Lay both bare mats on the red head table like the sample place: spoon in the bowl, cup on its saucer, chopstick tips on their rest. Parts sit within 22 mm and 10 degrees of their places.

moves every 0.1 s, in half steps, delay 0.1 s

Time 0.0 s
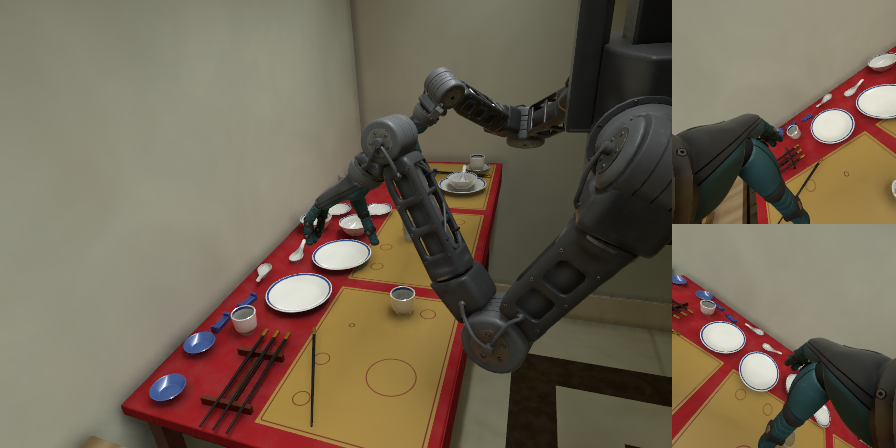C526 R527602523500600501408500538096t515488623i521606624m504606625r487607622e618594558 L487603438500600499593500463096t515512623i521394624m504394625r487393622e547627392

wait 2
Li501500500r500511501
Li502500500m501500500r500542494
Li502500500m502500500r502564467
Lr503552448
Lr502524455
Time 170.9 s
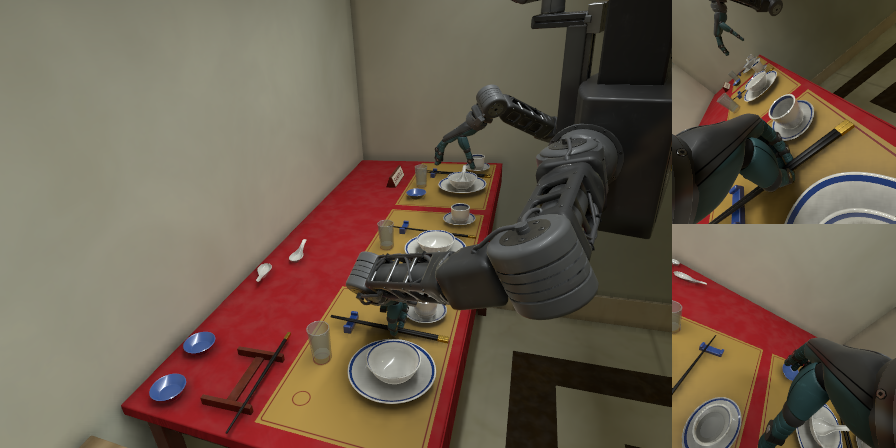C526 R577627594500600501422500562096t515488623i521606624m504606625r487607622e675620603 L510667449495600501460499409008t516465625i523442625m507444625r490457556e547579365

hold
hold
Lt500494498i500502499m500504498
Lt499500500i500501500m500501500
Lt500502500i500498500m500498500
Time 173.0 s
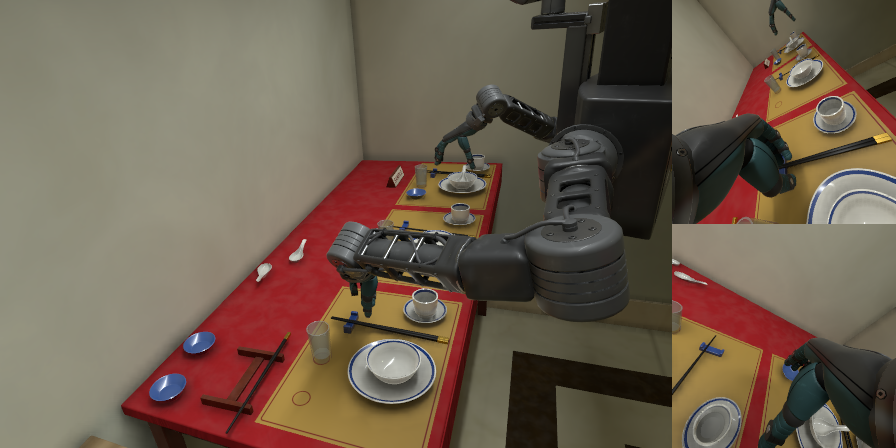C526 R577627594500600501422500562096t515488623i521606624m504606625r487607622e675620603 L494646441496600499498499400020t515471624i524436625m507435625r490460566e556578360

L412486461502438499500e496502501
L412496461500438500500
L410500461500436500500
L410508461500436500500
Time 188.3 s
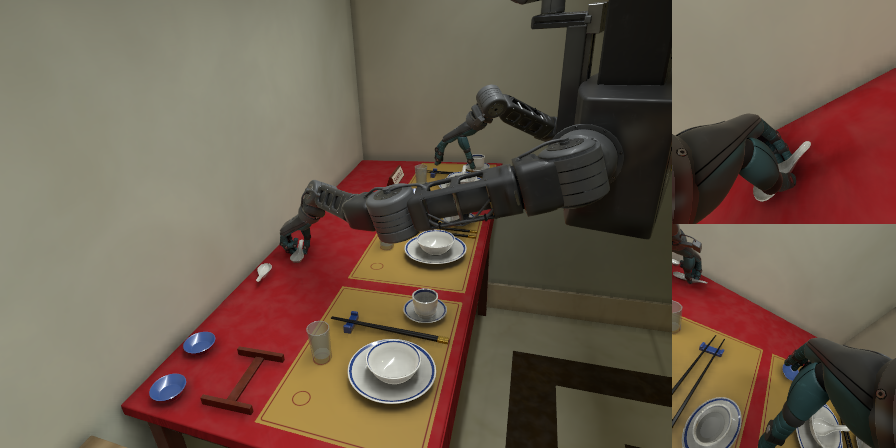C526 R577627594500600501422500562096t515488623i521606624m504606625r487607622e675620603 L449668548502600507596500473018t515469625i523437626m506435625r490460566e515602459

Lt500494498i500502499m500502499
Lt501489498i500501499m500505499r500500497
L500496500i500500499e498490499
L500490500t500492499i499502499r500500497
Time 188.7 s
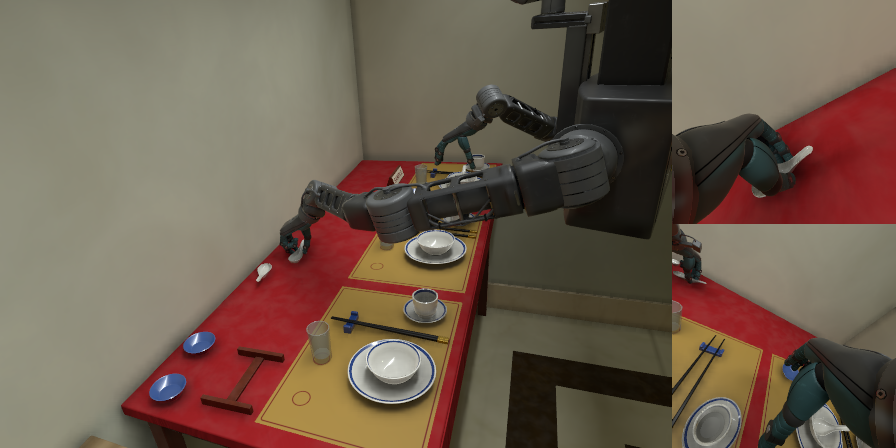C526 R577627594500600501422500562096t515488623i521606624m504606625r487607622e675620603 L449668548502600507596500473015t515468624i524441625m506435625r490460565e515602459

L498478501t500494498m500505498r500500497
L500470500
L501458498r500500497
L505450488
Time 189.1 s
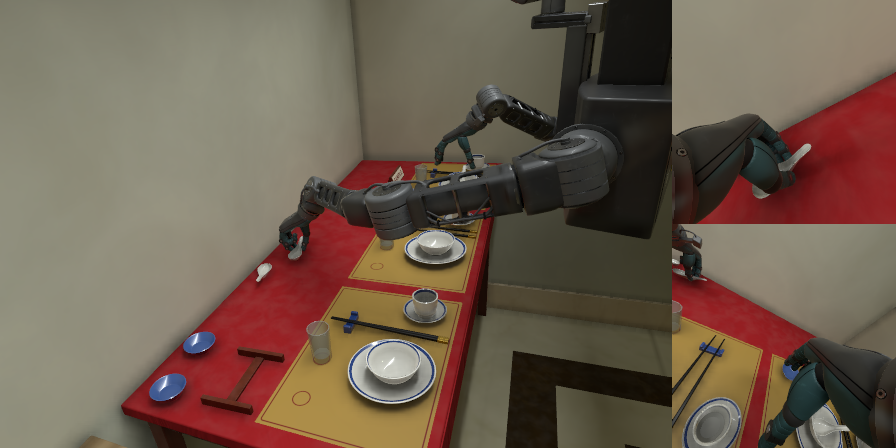C526 R577627594500600501422500562096t515488623i521606624m504606625r487607622e675620603 L449665548502600508596500473014t516467624i523440625m506435625r490460561e514600458

L507452481
L510466476502500499500r500499498
L510484483
hold
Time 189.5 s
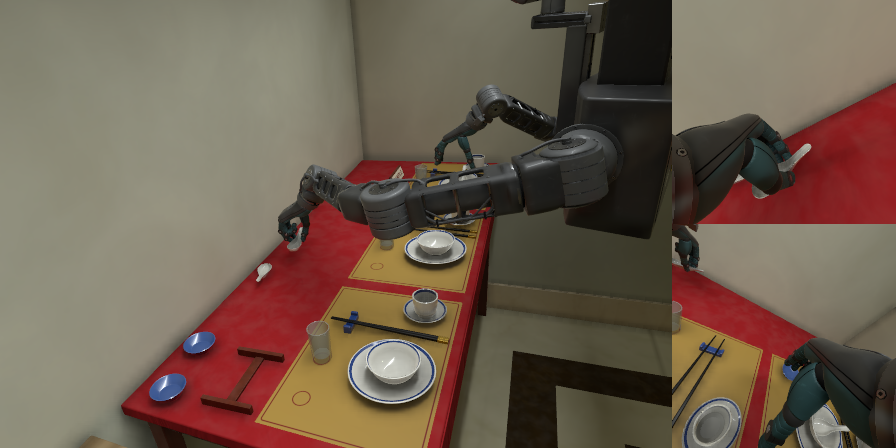C526 R577627594500600501422500562096t515488623i521606624m504606625r487607622e675620603 L450656545502600508596500473014t516467624i523440625m506436625r490460559e511597452

L502500499r500498499
hold
hold
L506496484
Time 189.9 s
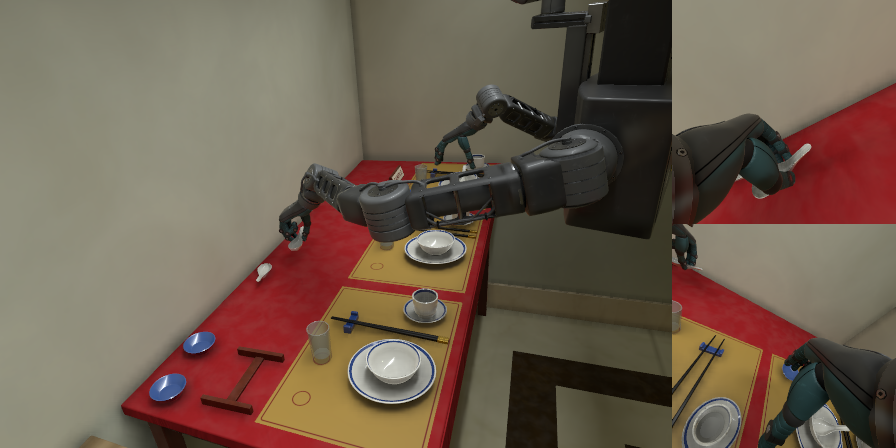C526 R577627594500600501422500562096t515488623i521606624m504606625r487607622e675620603 L451655544502600509596500473014t516467624i523440625m506436625r490458557e511596450

L515490466502502499500
L526482438504502499500
L537476419505502496500e492486392
L545472404507502496500e498480376
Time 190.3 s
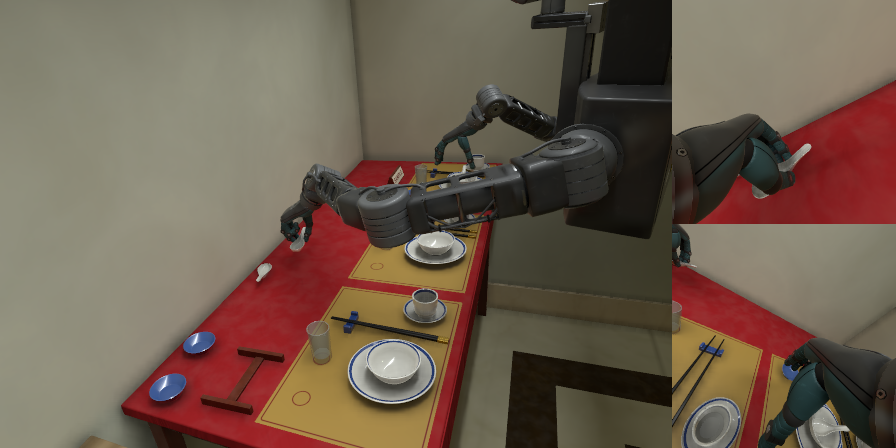C526 R577627594500600501422500562096t515488623i521606624m504606625r487607622e675620603 L453654540502600509596500472014t516467624i523440625m506436625r490457557e510596442

L548470399507504496500
L549474394507504496500
L549474394507504496500
L549480394507504496500
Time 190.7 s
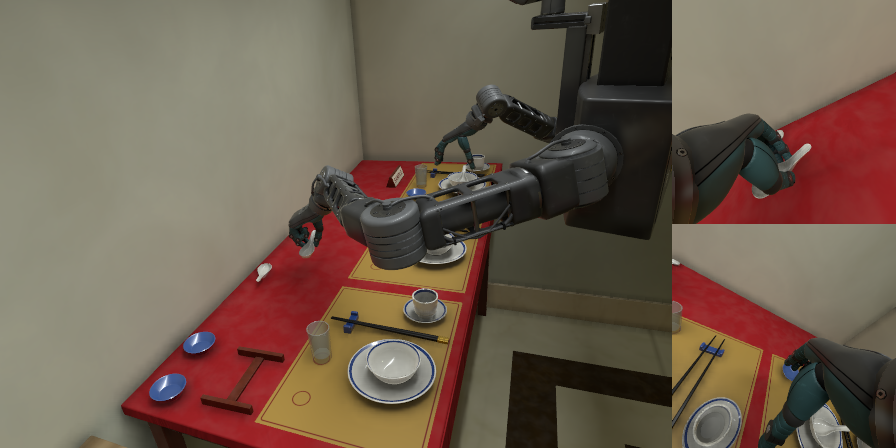C526 R577627594500600500422500562096t515488623i521606624m504606625r487607622e675620603 L463648519505599515595500470014t516467624i523440625m506436625r490457557e510593417

L549484394507504496500
L550490392507502496500
L550494392508502498500
L550498392507504496500
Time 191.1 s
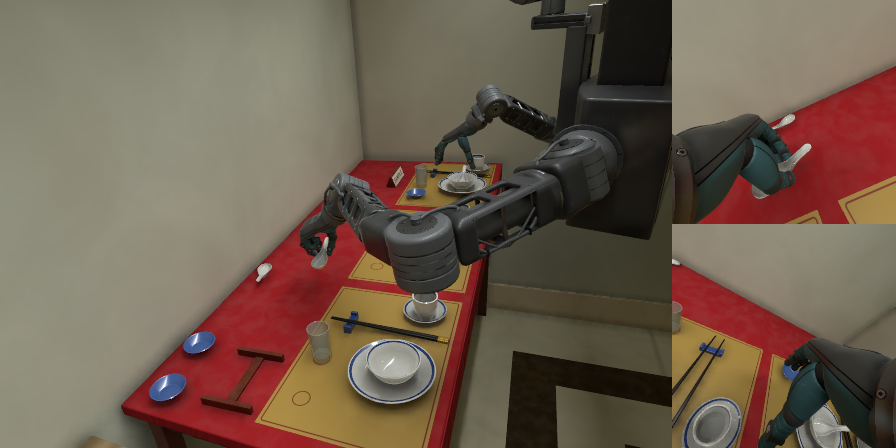C526 R577627594500600500422500562096t515488623i521606624m504606625r487607622e675620603 L473644498507598520595500468014t516467624i523440625m506436625r490457557e519589393

L549500394507504496500
L549500394507504496500
L548502393507504496500
L548504393507504496500t499494499i500502499e609454423
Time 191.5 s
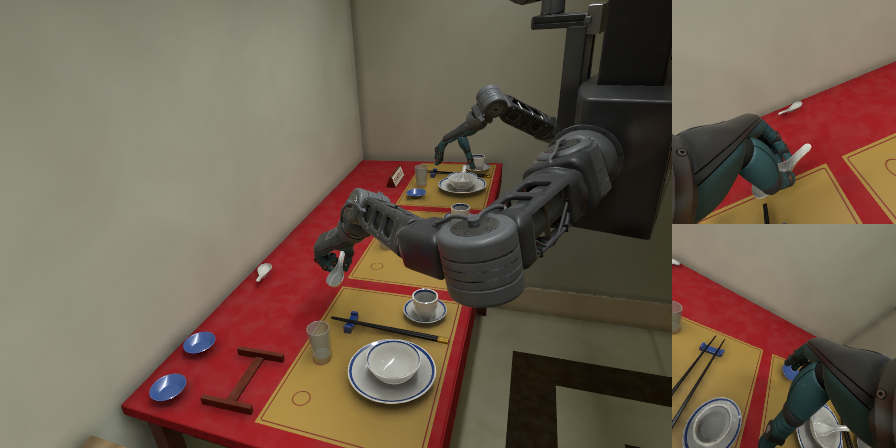C526 R577627594500600500422500562096t515488623i521606624m504606625r487607622e675620603 L483643477509597524594500466014t516467624i523440625m506436625r490457557e535581373

L548506393507502496500
L549510394507502496500
L551512394507504496500
L549516394507504496500
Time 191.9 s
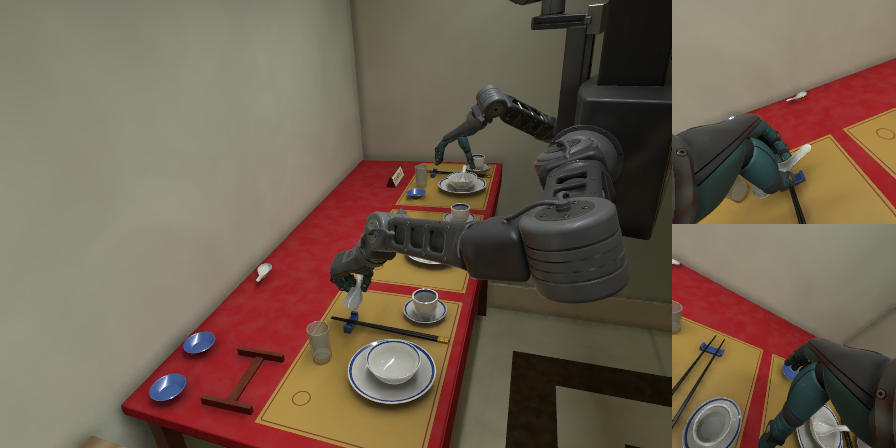C526 R577627594500600500422500562096t515488623i521606624m504606625r487607622e675620603 L493644455511595529593500464014t515467624i523440625m506436625r490457557e557571360

L549518394507504496500e599448484
L545518396507502496500e600472486
L542518401508502498500e604506485
L536526421
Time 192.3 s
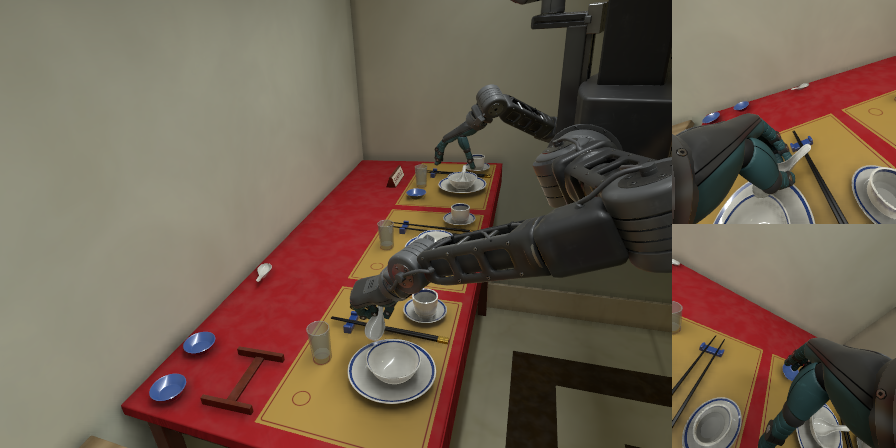C526 R577627594500600500422500562096t515488623i521606624m504606625r487607622e675620603 L502647434514593533593500462014t515467625i523440625m506436625r490457557e578561356

L526534447504504499500
L513546473
L504550491
L500542500
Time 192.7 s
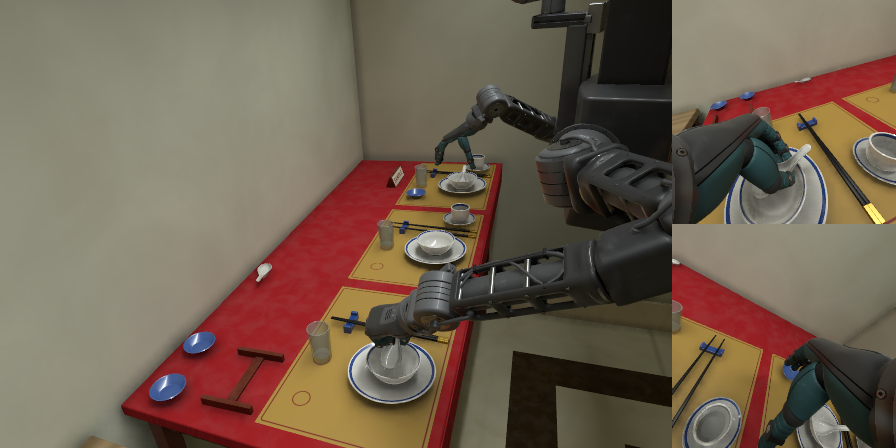C526 R577627594500600501422500562096t515488623i521606624m504606625r487607622e675620603 L508654422515592536592500461014t515467625i523440625m506436625r490457557e590567354

L500526500
hold
hold
L500500500
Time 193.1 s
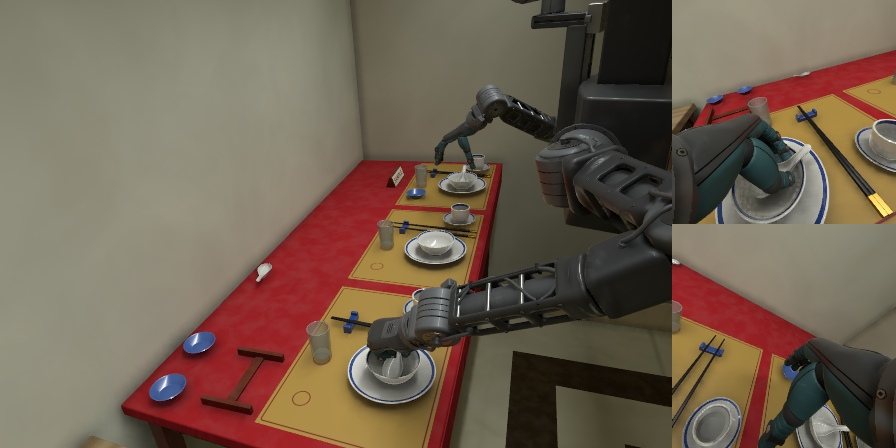C526 R577627594500600501422500562096t515488623i521606624m504606625r487607622e675620603 L508660422515592536592500461014t515467625i523440625m506436625r490457557e587569354

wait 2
Lt500497499i500501500m500503499
Lt500501500i500501500m500501500
Lt500502500i500498500m500498500
Lt500502500i500497500m500497500
hold
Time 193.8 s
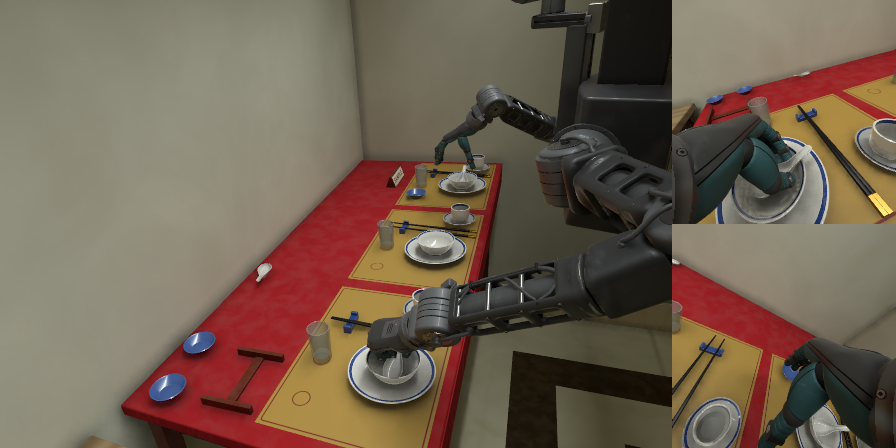C526 R577627594500600501422500562096t515488623i521606624m504606625r487607622e675620603 L508660422515592536592500461017t515469625i523440625m506435625r490457557e587569354

Lt500501500
L500494500t500502500i500499500m500502500r500501501
L500482500
L500466500i500499500r500501503
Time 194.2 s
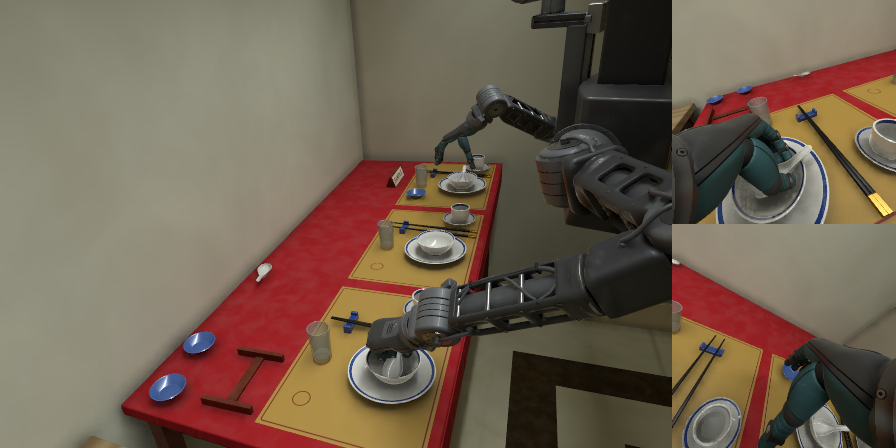C526 R577627594500600501422500562096t515488623i521606624m504606625r487607622e675620603 L508660422515592536592500461020t515470625i523437625m506433625r490457557e587569354

L500452500i500499500r500501505
L500452500i500499500r500501505
L500462500i500499500r500501505
L500478500
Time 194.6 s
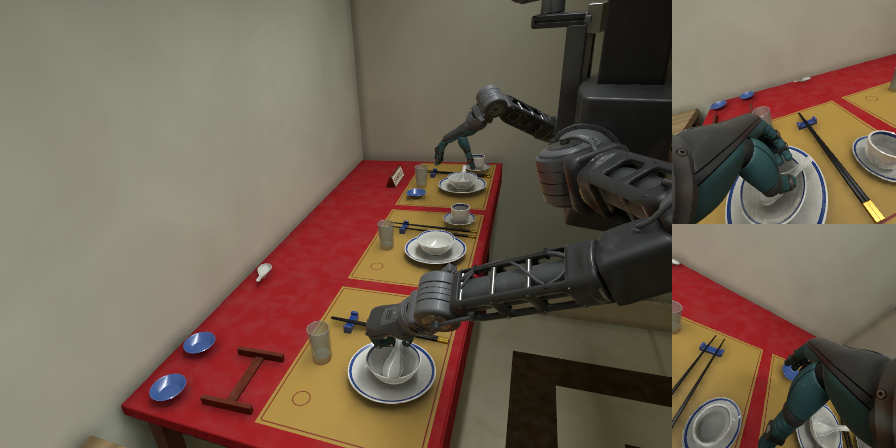C526 R577627594500600501422500562096t515488623i521606624m504606625r487607622e675620603 L508652422515592535592500461021t515471625i523436625m506435625r490459562e591566354

Lr500500502
Lr500500501
Lr500500501
hold
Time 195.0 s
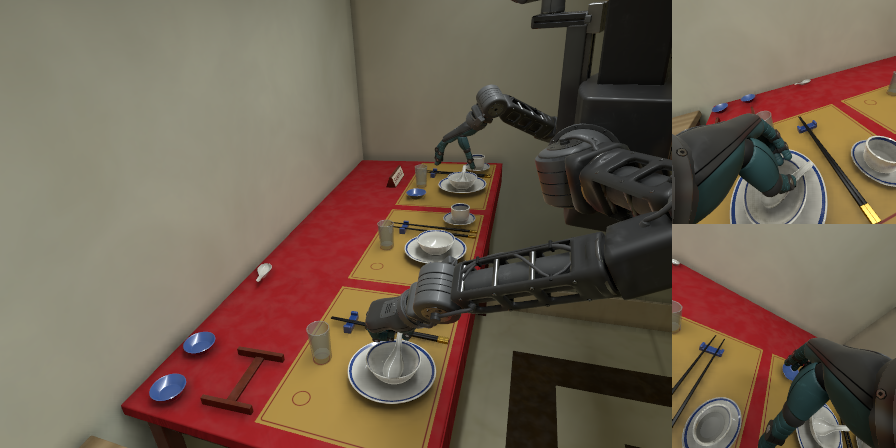C526 R577627594500600501422500562096t515488623i521606624m504606625r487607622e675620603 L508649422515592536592500461021t515471625i523436625m506435625r490459565e592566354

L498498501t500506500i500494500m500494500
L491490498500498500500t500518500i500482500m500482500
L481478493498496501500t500528500i500471500m500472500
L467466487496494501500t500526500i500474500m500475500
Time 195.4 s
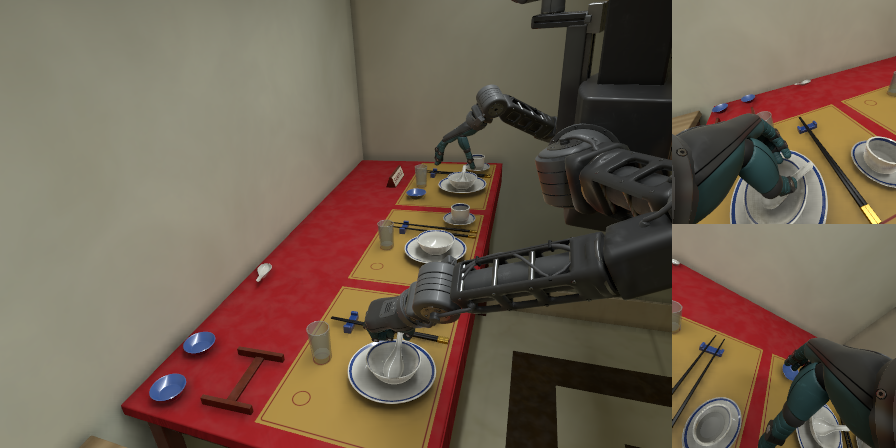C526 R577627594500600501422500562096t515488623i521606624m504606625r487607622e675620603 L507648422515592536592500461034t515478625i523429625m507428625r490460566e592566354

L455458480494492502500
L441466475492490502500
L436482473492488502500
L437496474492488502500
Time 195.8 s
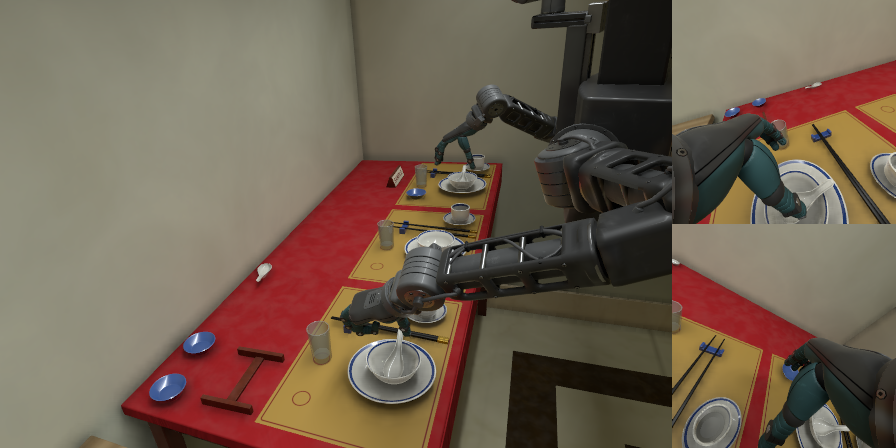C526 R577627594500600501422500562096t515488623i521606624m504606625r487607622e675620603 L499641418512594533594500466085t515503625i524403625m507404626r490460566e589563355

L441502475493490504500
L457504481495492504500
L472504489496494501500
L488502495
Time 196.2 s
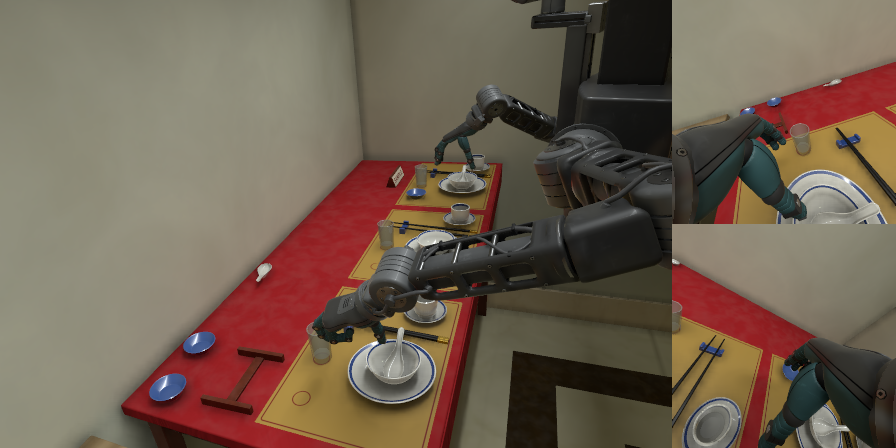C526 R577627594500600501422500562096t515488623i521606624m504606625r487607622e675620603 L487641413508595530596500473086t515504625i524403625m507404625r490460566e581561356

hold
hold
hold
L500500500 B500501499
B498507490
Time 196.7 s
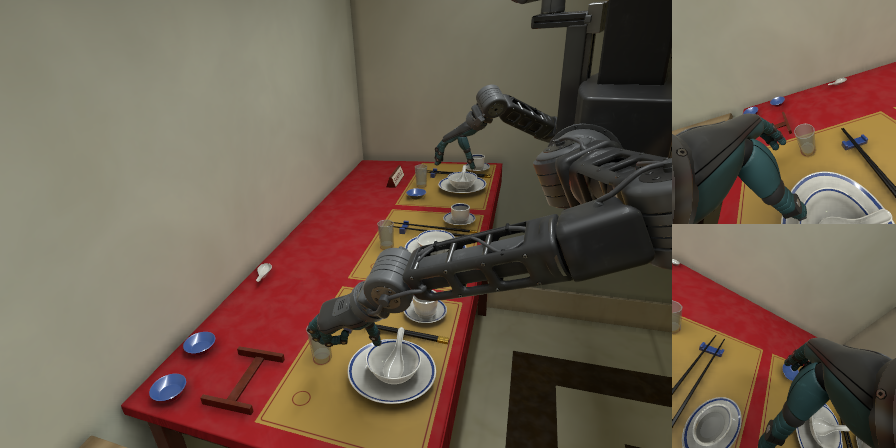C526 R577627594500600501422500562096t515488623i521606624m504606625r487607622e675620603 L486641412508595529597500474086t515504625i524403625m507404625r490460566e580561356

B495519473
B491533453
B486543439
B483547434
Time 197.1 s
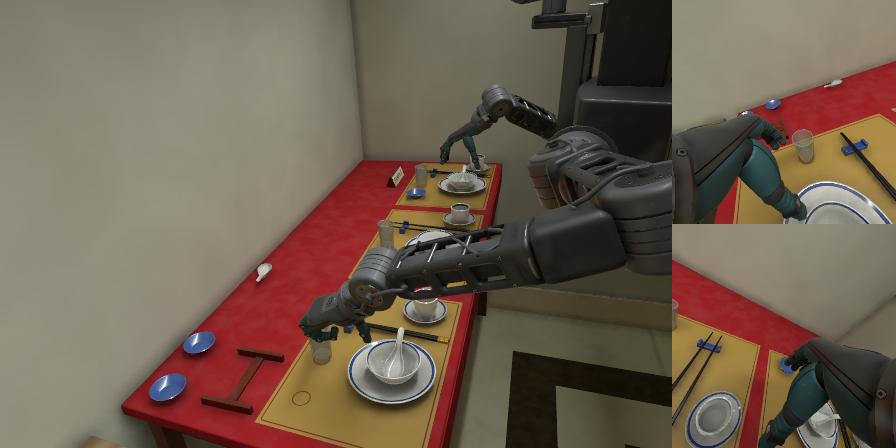C526 R583627592500600501426500567096t515488623i521606624m504606625r487607622e680619594 L480641417510595529595500468086t515504625i524403625m507404625r490460566e569561354

B482544438
B484535449
L501500504501500502500 B489522466
hold
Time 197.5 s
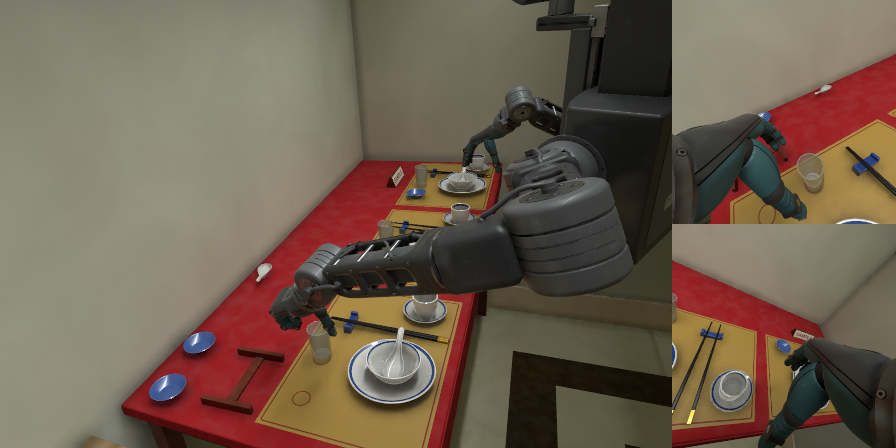C526 R596627581500600500438500579096t515488623i521606624m504606625r487607622e693620567 L465641425515595526588500452086t515504625i524403625m507404625r490460566e543561349

hold
hold
hold
hold
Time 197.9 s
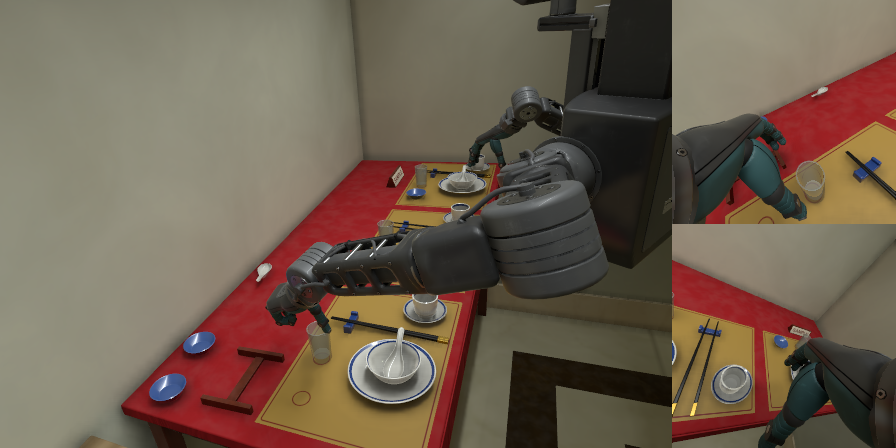C526 R599627580500600501440500580096t515488623i521606624m504606625r487607622e695620563 L464641428515595526587500450086t515504625i524403625m507404625r490460566e540561349

hold
hold
L487498499498496501500
L470496496496492501500
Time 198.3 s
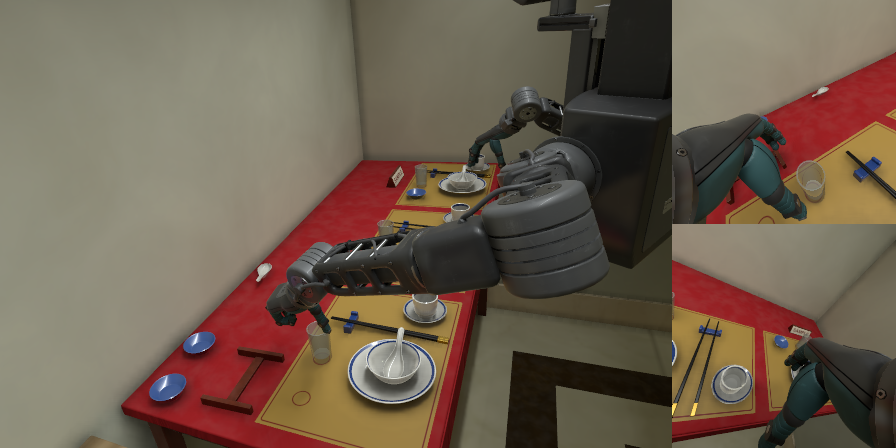C526 R599627580500600500440500580096t515488623i521606624m504606625r487607622e695620563 L464641428514596526587500450086t515504625i524403625m507404625r490460566e540561349

L443492491495484504500
L424490488491478505500
L409490488489474505500
L403490488489472505500
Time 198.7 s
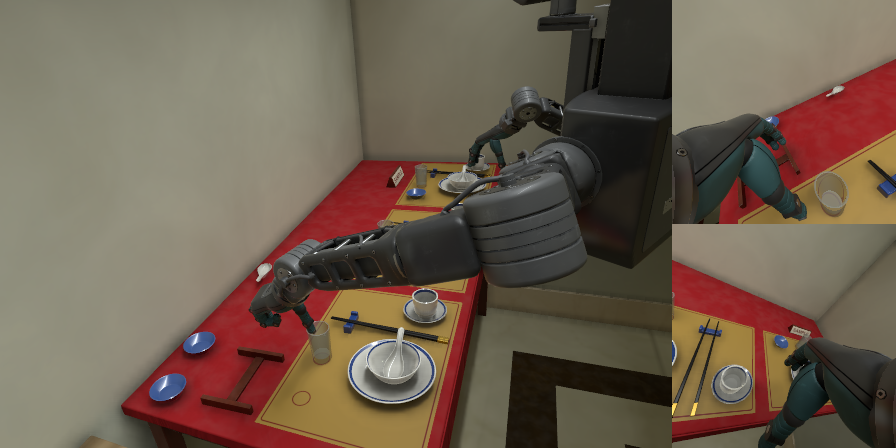C526 R599627580500600500440500580096t515488623i521606624m504606625r487607622e695620563 L454640426510597523591500459086t515504625i523403625m507404625r490460566e535559352

L401492487489472505500
L400496485487470504500
L401502487487472504500
L403506488487472504500
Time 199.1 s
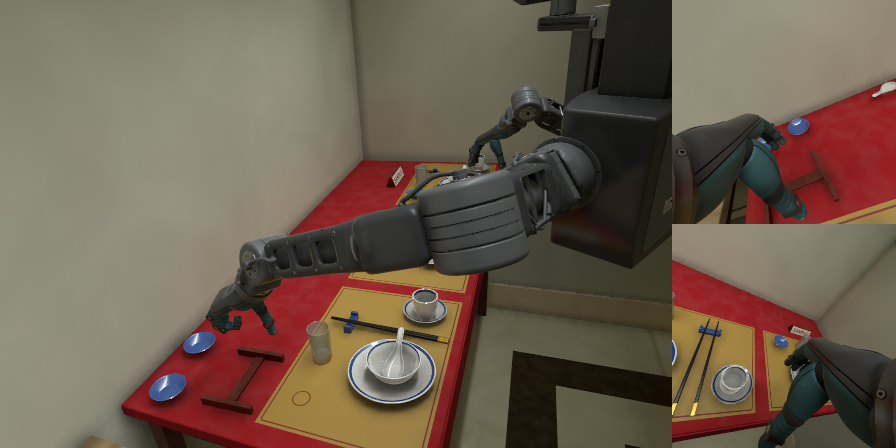C526 R599627580500600501440500580096t515488623i521606624m504606625r487607622e695620563 L434638423504598517597500477086t515504625i523403625m507404625r490460566e523559358

L405516488488472501500
L407528487488472501500
L407540487488474501500
L411548488488476501500
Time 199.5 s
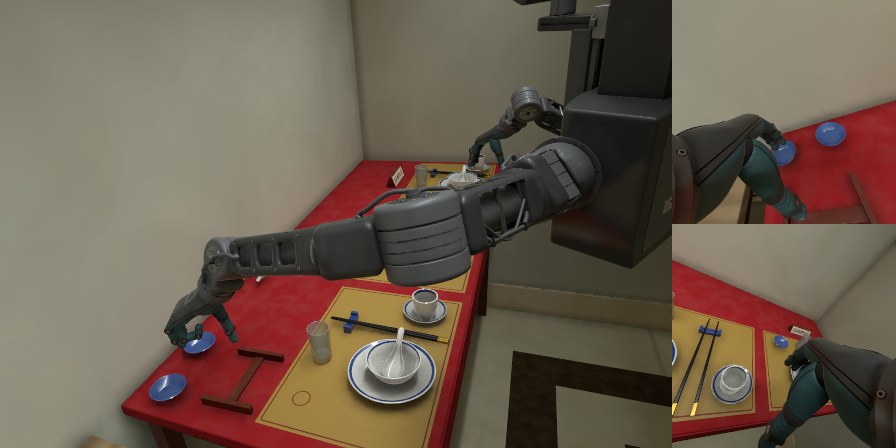C526 R599627580500600501440500580096t515488623i521606624m504606625r487607622e695620563 L415641421501600510600500496086t515504625i523403625m507404625r490460566e511568366

L423548491490478501500
L437544491490482501500
L457534494492488500500
L472522496496492501500
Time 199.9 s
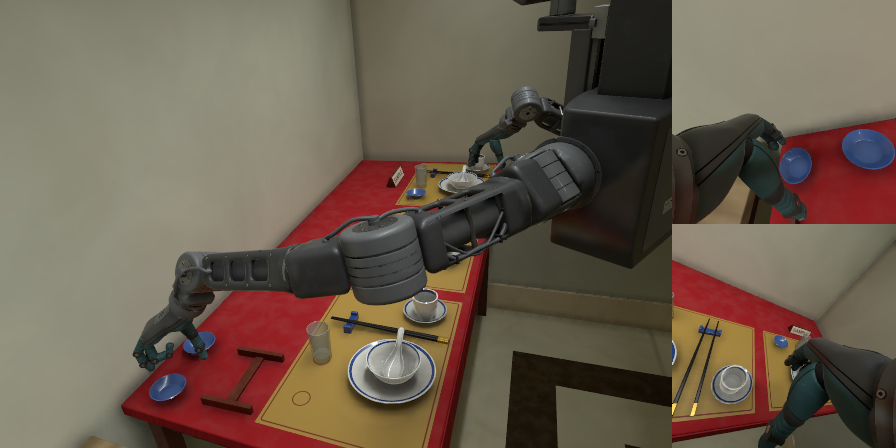C526 R599627580500600501440500580096t515488623i521606624m504606625r487607622e695620563 L399650418500600503599500511086t515504625i523403625m507404625r490460566e501580378

hold
L495502497
L500500500498500501500
hold
